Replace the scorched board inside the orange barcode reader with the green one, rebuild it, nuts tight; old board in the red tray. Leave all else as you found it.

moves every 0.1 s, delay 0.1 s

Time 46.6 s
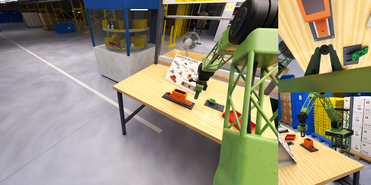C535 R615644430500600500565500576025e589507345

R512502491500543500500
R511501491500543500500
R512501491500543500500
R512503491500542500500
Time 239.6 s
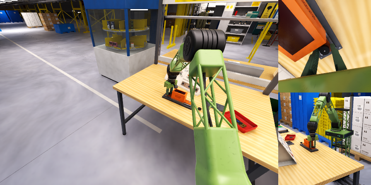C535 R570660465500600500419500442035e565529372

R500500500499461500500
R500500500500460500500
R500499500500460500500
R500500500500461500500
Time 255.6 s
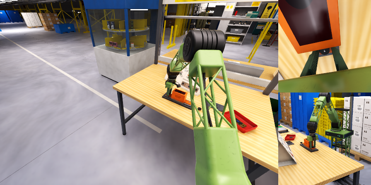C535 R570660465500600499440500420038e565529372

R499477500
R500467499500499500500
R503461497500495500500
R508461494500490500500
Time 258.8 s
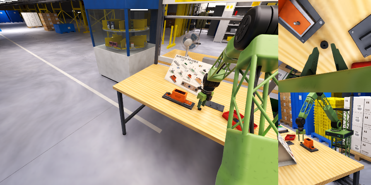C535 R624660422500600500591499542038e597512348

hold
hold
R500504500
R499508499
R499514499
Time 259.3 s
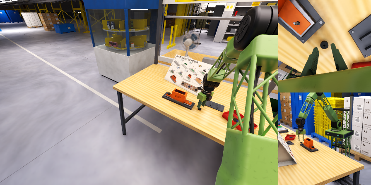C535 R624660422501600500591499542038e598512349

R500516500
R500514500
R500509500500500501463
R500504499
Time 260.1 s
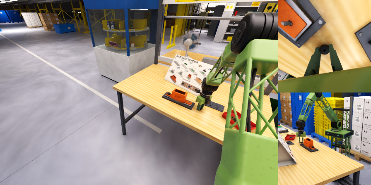C535 R624668422500600500591500542025e599516352

R500499500
R500495500
R500488500
R500477500
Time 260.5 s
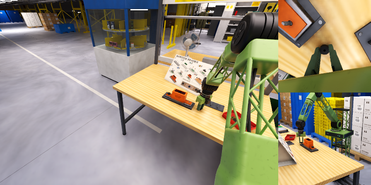C535 R624667422500600500591500542025e599515352

R499469501500497500500
R496465503499486500500
R493467506499474500500
R490480508500465500500
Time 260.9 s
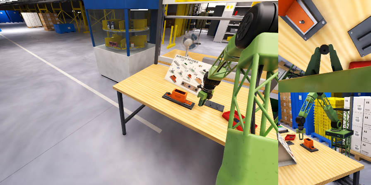C535 R624654423500600500586500551025e596509346

R488494509501460500500
R488502510500458500500
R489502509500458500500
R489501509500458500500
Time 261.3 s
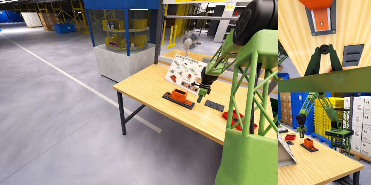C535 R619650426500600500544500590025e593508346

R488501510500458500500
R488501510500458500500
R489501509501459500500
R489501509501459500500
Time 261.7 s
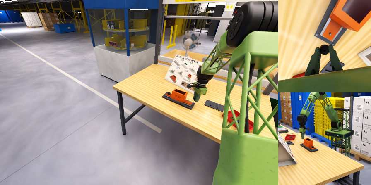C535 R614650431500600499481501598025e590509348

R488501509500459500500
R489501508500462500500
R491502507500467500500
R494501505500477500500
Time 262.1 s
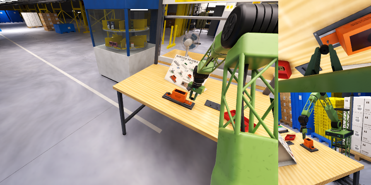C535 R609650434500600500428500570025e587511351

R496501503500487500500
R498500501500493500500
R499500501500496500500
hold
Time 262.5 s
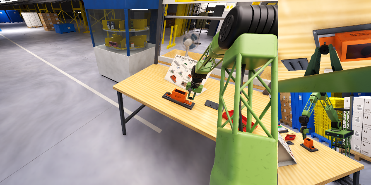C535 R607651436500600500413500550025e586511352

hold
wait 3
R500503500
R500507501
R500510501
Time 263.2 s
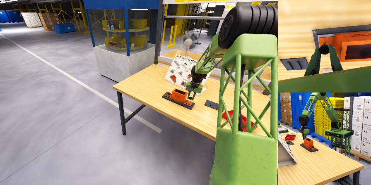C535 R607651436500600500413500549025e586512352

R500510500
R500508500
R500507500
R500507500
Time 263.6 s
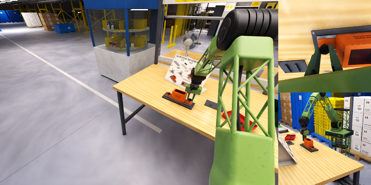C535 R607655436500600500413500549025e586514354

R500507500
R500508500
R500509500
hold
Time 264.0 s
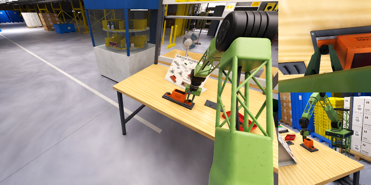C535 R607658436500600500413500549025e586515355

hold
hold
R501499501500516500500
R501499501500533500500
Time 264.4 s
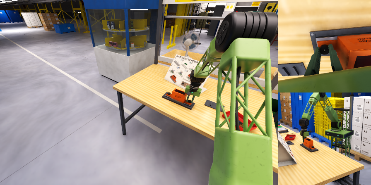C535 R607659436500600500413500549025e587515356

R501499500500540500500
R500499500500540500500
R500499499500540500500
R500499499500540500500
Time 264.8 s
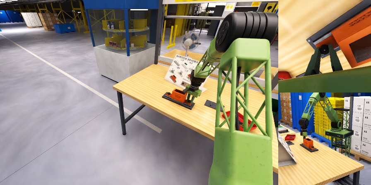C535 R607659436500600500451500587025e587515356

R500499499500540500500
R500499500500539500500
R500499499500539500500
R500499499500540500500
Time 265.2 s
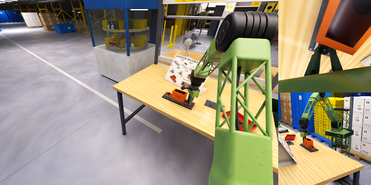C535 R607659436500600500510500600025e587515356

R500499499500540500500
R500499500500540500500
R500499500500540500500
R500499500500540500500
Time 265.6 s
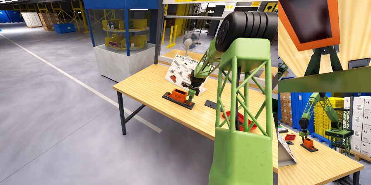C535 R607659436500600500565500576025e587515356

R500499500500540500500
R500499500500540500500
R500499500500540500500
R499499500500540500500
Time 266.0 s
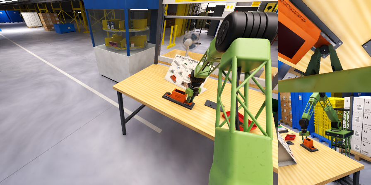C535 R607659436500600500597500525025e587515356

R499499500500539500500
R499499500500539500500
R500499500500540500500
R500499500500540500500
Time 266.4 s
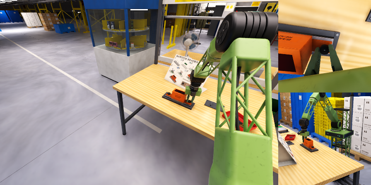C535 R606659436500600500594500465025e587515356

R499499500500540500500
R499499500500540500500
R499499500500540500500
R500499500500540500500
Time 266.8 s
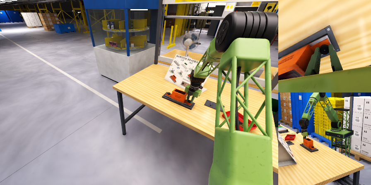C535 R606659436500600500557500418025e587515356

R500499500500540500500
R500499500500540500500
R500499501500539500500
R500499501500539500500
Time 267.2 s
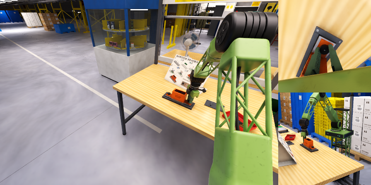C535 R606659436500600500499500400025e587515356

R500499501500540500500
R500499500500540500500
R500499500500540500500
R500499500500540500500
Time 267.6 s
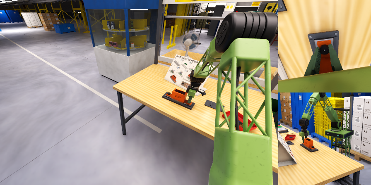C535 R606659436500600500442500418025e587515356

R500499500500540500500
R500499500500540500500
R500499500500539500500
R500499500500534500500
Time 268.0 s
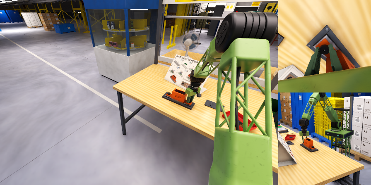C535 R607659436500600500406500466025e587515356

R500499500500520500500
hold
hold
R500499500500500500510
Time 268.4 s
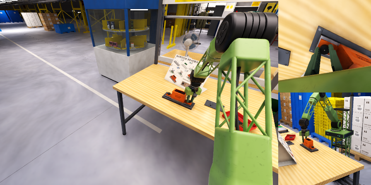C535 R607659436500600500400500498025e587515356

hold
hold
hold
R500501500500499500500
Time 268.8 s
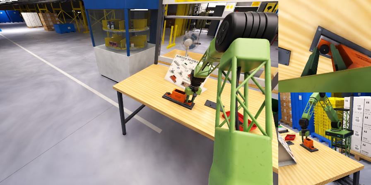C535 R607659436500600500400500498035e587515356

R500500500500488500500
R500500499500472500500
R500500499500463500500
R500500499500461500500
